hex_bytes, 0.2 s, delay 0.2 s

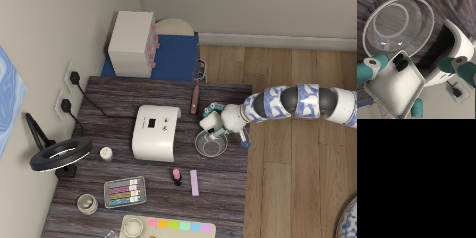R -4 1275 757, -66 73 15, -74 -67 -1, 73, tips 0 -49 147, 34 20 146, -39 23 147. Camera 1382, -8 85 53, 100 9 0

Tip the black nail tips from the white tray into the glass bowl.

8538028007A47B36368158007F28038008008007F380D7F9
